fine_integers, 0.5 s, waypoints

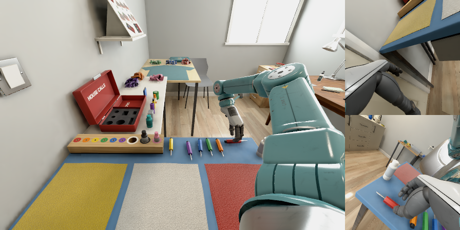R 262 -628 891, -14 -6 -99, -70 71 5, 27, tips 15 26 124, 21 68 126, 4 68 125. L 332 106 794, -3 0 -100, -100 0 3, 96, tips 15 12 123, 21 -106 124, 4 -106 125. Base. Head -50 32. Camera 155 -69 1313, 55 -65 -53, -77 -64 0
26235,-62832,89146,11445,-27640,83,2709,1496,2579,12441,2145,6755,12558,440,6820,12532,33210,10578,79432,22090,-22080,-339,9600,1515,1197,12310,2121,-10565,12424,412,-10618,12530,0,0,0,-8716,5584

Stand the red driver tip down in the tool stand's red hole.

26229,-62886,86894,11447,-27644,136,2814,1515,2575,12444,2143,6812,12557,443,6877,12529,33215,10579,79428,22090,-22079,-340,9600,1515,1197,12310,2121,-10565,12424,412,-10618,12530,13,2,0,-8687,5604
